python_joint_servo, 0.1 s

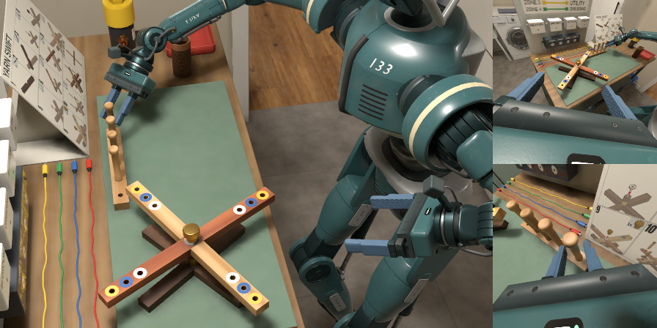R joints 42 70 -53 88 -75 33 -38, 568 -364 89, 66 45 -60, 57 -82 0, 32. L joints -41 51 79 132 125 -74 142, 297 346 330, 64 -66 -39, -75 -66 -12, 110. Torso joints 438. Base. Camera 770 1023 1221, -27 -68 -69, -93 37 0
right.servo_j([0.726, 1.215, -0.923, 1.542, -1.311, 0.570, -0.664])
right.gripper.move(0.032)
left.servo_j([-0.711, 0.893, 1.381, 2.305, 2.187, -1.298, 2.478])
left.gripper.move(0.110)
torso.move(0.438)
base.move(0.000, 0.000, 0.000)

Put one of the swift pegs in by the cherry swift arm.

right.servo_j([0.734, 1.190, -0.930, 1.523, -1.330, 0.568, -0.658])
